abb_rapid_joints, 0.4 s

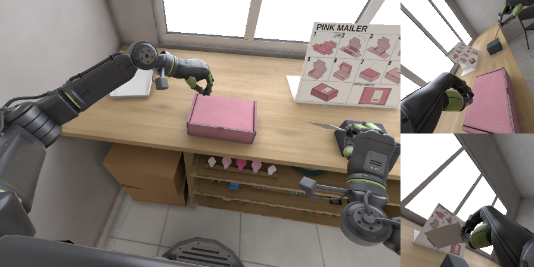R joints 63 76 -109 140 -51 -93 112, 427 -321 1002, 85 -25 -46, 44 -13 89, 0, tips 16 39 124, 23 51 124, 6 49 125, -10 43 56, -22 42 51. L joints 65 37 -63 85 95 -48 -31, 574 62 961, 15 -31 -94, -41 85 -34, 0, tips 15 -44 124, 24 -53 125, 6 -52 126, -10 -41 60, -21 -41 55. Torso joints 412. Base. Head 8 53. Camera 96 9 1372, 60 9 -80, 14 -99 0
T_ROB_R: MoveAbsJ [62.5,76.5,-108.9,140.4,-50.6,-93.5,111.5], vmax, fine, tool0;
T_ROB_R: g_MoveTo 0.0;
T_ROB_R: Set_thumb [15.6,38.9,123.7];
T_ROB_R: Set_index [22.8,51.0,124.5];
T_ROB_R: Set_middle [6.3,48.9,125.1];
T_ROB_R: Set_ring [-10.0,43.2,55.9];
T_ROB_R: Set_little [-21.8,41.5,51.1];
T_ROB_L: MoveAbsJ [65.3,36.9,-62.6,84.8,95.3,-47.6,-31.1], vmax, fine, tool0;
T_ROB_L: g_MoveTo 0.0;
T_ROB_L: Set_thumb [15.1,-43.7,124.4];
T_ROB_L: Set_index [23.8,-53.2,124.8];
T_ROB_L: Set_middle [5.9,-51.6,125.7];
T_ROB_L: Set_ring [-9.7,-40.8,60.4];
T_ROB_L: Set_little [-21.4,-40.6,54.7];
Set_torso [411.7];
Set_base [0.0,0.0,0.0];
Set_head [8.1,52.9];

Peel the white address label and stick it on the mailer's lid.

T_ROB_R: MoveAbsJ [61.6,54.3,-103.4,137.6,-45.5,-107.5,98.4], vmax, fine, tool0;
T_ROB_R: Set_thumb [14.6,47.9,120.7];
T_ROB_R: Set_index [21.9,46.7,122.7];
T_ROB_R: Set_middle [5.3,43.9,123.1];
T_ROB_R: Set_ring [-10.2,43.5,55.7];
T_ROB_R: Set_little [-21.4,41.5,51.1];
T_ROB_L: MoveAbsJ [65.3,37.0,-62.6,85.0,95.2,-47.5,-31.0], vmax, fine, tool0;
T_ROB_L: Set_thumb [15.1,-47.8,123.0];
T_ROB_L: Set_index [23.0,-50.9,124.3];
T_ROB_L: Set_middle [6.0,-49.2,124.3];
T_ROB_L: Set_ring [-9.9,-41.0,60.1];
T_ROB_L: Set_little [-21.1,-40.5,54.6];
Set_base [-0.2,0.0,0.0];
Set_head [8.2,52.8];
